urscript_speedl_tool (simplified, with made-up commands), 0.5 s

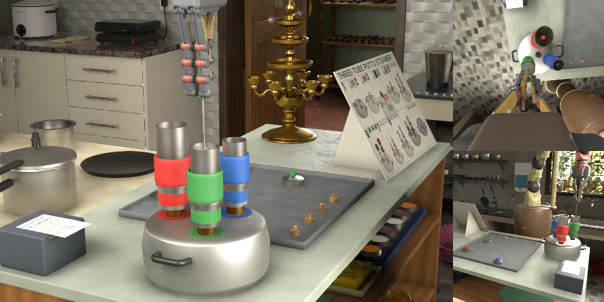R -42 215 1204, 1 100 0, 51 -1 86, 9. Base. Camera 571, 0 26 96, 100 1 0

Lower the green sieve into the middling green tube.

speedl(in_tool([0.001, -0.001, 0.126, 0.00, 0.00, 0.00]), a=5)
rq_move(241)
set_base([0.000, 0.000, 0.000])
